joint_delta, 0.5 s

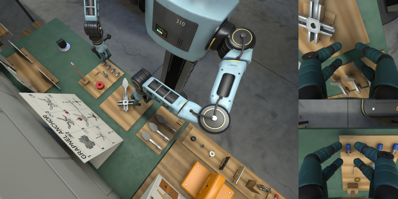R joints 64 102 -105 135 -117 59 131, 252 -368 59, 0 0 -100, 2 100 0, 21, tips 19 -19 131, 19 19 131, -19 19 131, -19 -19 131. L joints 76 24 -101 115 -109 80 -114, 333 21 94, 1 -1 -100, -89 46 -1, 24, tips 19 20 131, 19 -20 131, -19 -20 131, -19 20 131. Torso joints 761. Base. Camera 561 230 843, -31 -22 -92, -63 77 3

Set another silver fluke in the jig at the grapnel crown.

R500500500499501500499500t500500500i500500500m500500500r500500500 L503828480644475464539500t500500500i500499500m500500500r500500500 B500500500
